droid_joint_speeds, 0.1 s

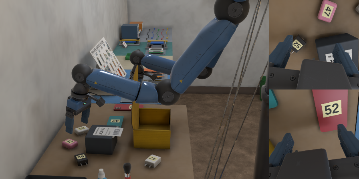R joints -11 16 90 0 -105 -1, 524 -131 68, 2 1 -100, 20 -98 0, 94. L joints 14 29 81 6 -99 -25, 627 332 132, 20 -6 -98, -21 -98 2, 86. Torso joints 773. Base. Camera 33 1414 715, 29 -89 -34, -95 -30 -2

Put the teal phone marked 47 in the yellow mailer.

[-0.12, 0.28, -0.57, 0.06, 0.38, -1.22, 0.00, -0.19, 0.10, -0.80, 0.19, 1.05, -0.26, 0.28, 0.000, 0.000, 0.000, 0.00]
